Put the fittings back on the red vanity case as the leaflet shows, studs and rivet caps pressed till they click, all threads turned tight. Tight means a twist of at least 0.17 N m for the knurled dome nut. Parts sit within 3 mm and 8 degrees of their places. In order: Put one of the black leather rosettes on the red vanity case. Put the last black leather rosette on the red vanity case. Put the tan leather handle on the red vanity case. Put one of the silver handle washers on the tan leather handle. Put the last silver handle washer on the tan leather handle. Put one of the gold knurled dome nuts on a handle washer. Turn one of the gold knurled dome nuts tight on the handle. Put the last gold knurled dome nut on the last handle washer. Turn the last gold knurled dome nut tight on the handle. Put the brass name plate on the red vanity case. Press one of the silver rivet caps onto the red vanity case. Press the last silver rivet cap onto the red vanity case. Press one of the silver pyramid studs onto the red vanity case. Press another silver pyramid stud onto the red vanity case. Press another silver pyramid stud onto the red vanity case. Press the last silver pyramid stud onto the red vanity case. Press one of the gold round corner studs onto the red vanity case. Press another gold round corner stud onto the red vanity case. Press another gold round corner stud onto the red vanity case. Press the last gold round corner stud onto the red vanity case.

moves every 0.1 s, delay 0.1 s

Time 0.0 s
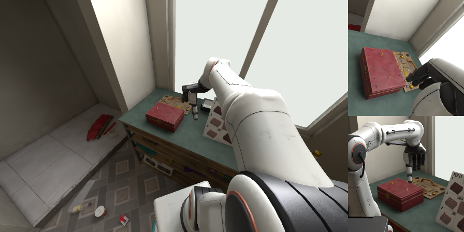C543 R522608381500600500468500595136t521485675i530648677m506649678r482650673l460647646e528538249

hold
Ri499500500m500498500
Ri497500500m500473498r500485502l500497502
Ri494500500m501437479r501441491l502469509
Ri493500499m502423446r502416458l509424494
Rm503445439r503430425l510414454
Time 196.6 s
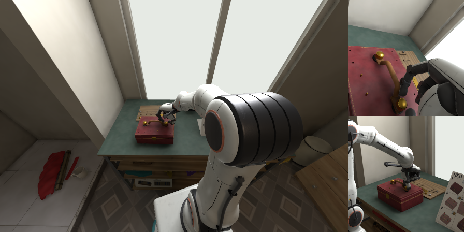C543 R486650392497600502437496578001t509550655i540582657m509564599r486559588l469557580e529536279

Rt506506499i496494499
Rt505503499
Rt506502499i496496498
Rt508501498i495497497
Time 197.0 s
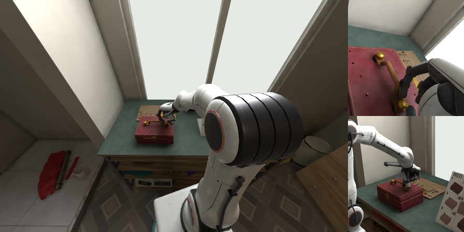C543 R486649392497600502437496578000t511554655i538580658m509564599r486559588l469557580e529536279

Rt509501498i493497497
Rt511502498i493497497
Rt510503498i493496497
Rt510504498i494496497
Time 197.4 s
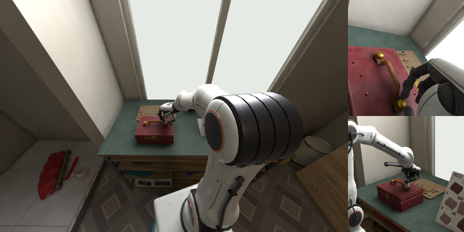C543 R487649392497600502437496577003t518549655i531584658m509564599r486559588l469557580e529536279

Rt508505497
Rt506500500i498501500
Rt504498500i499503500
Rt503495500i499505500
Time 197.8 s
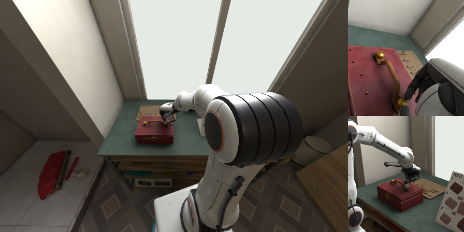C543 R487650392497600502437496577006t525547655i525585658m509564599r486559588l469557580e529536279

Rt499496500i501505500
Rt492498500i507502500
Rt486503500i513497500
Rt485507500i514493500
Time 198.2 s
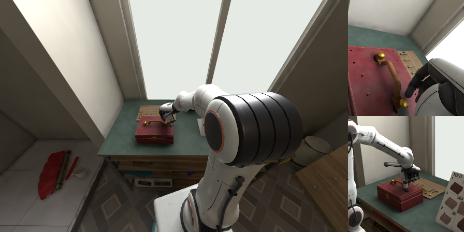C543 R486650391497600502437496577012t521543655i530589658m509564599r486559588l469557580e529536279

Rt490507499i509493499
Rt498507499i502493499
Rt504507499i497493499
Rt505508499i495493499
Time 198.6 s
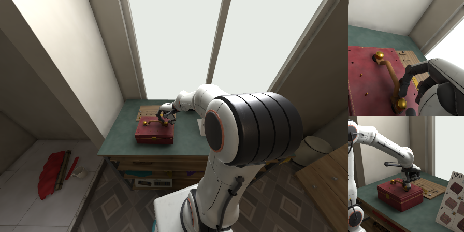C543 R486649392496600502437496578000t510552654i540581657m509564599r486559588l469557580e529536279

Rt505504499
Rt505503499i496496498
Rt507502498i495497497
Rt508501498i494498497
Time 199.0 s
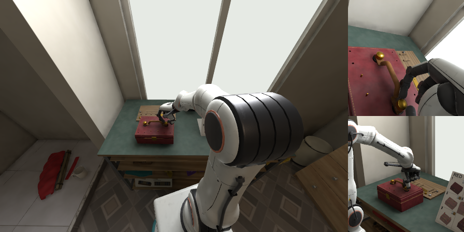C543 R486649392497600502437496578000t511553655i537580658m509564599r486559588l469557580e529536279

Rt510502498i494497497
Rt511502498i494497497
Rt511504498i494496497
Rt510505497i495495497
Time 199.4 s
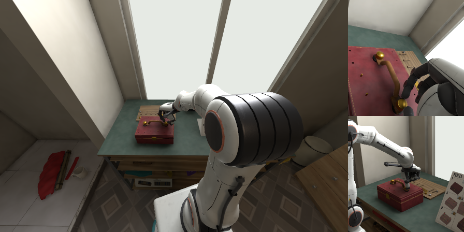C543 R486649392497600502437496577004t518548655i530584658m509564599r486559588l469557580e529536279

Rt508506498i497495498
Rt504499499i498502500
Rt503496499i499505500
R499501498t501495499
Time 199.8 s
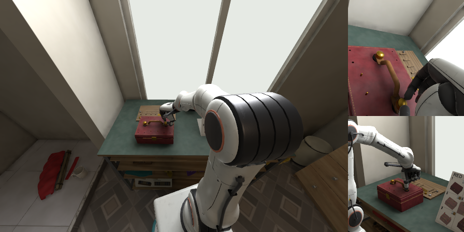C543 R486650392497600502437496577005t525547655i525585657m509564599r486559588l469557580e529536279

Rt495496500i504503500
Rt489501500i511499500
Rt485505500i515495500
Rt487507500i512494500
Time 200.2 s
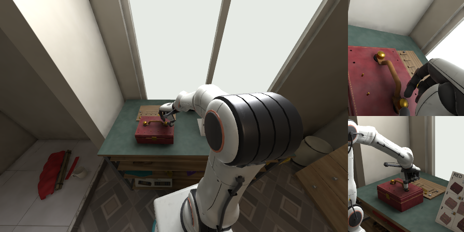C543 R486650391497600502437496577010t518544654i533588657m509564599r486559588l469557580e529536279

Rt494507500i504493499
Rt501507500i498493499
Rt505508499i495492499
Rt506505499i496494499
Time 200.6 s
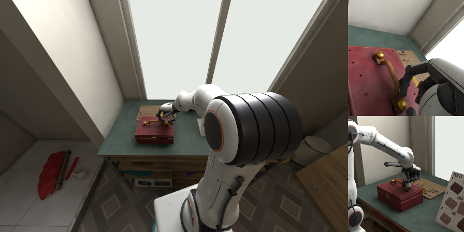C543 R486650392496600502437496578000t510553654i539580657m509564599r486559588l469557580e529536279

Rt505503499i496495498
Rt507502498i496496497
Rt508501498i495497497
Rt510501498i494497497
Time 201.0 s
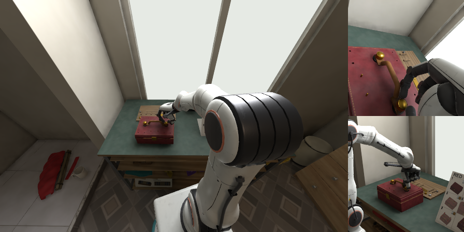C543 R486649392497600502437496578000t512552655i537581658m509564599r486559588l469557580e529536279

Rt511502498i493497497
Rt511503498i493496497
Rt509505498i494496497
Rt508505498
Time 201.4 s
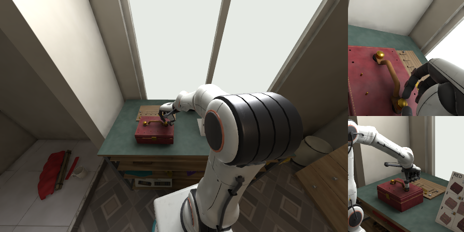C543 R487650392497600502437496577004t521548655i528584658m509564599r486559588l469557580e529536279

Rt505500500i498501500
Rt504497499i499504500
Rt502496499i499505500
Rt498496500i502504500
